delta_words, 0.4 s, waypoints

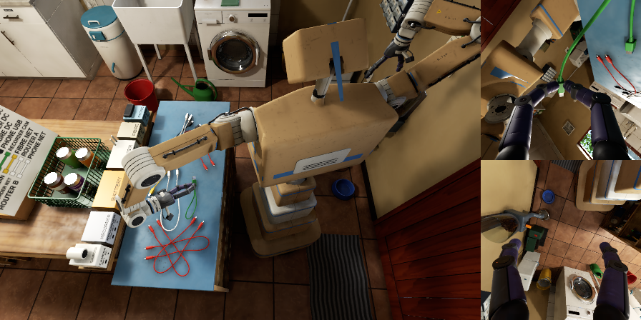R 593 784 849, 0 100 0, -97 0 -24, 126, tips 0 -74 146, 0 74 147. L -222 911 384, 74 33 59, -63 64 43, 5, tips 0 12 145, 0 -10 145. Base. Camera 1077, -3 88 48, 100 3 0

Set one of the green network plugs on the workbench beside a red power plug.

R right 1 L right 33 down 79 away 26 tipnear 14 ccw 2 tipleft 18 close 5t500479489i500530483 B500500500
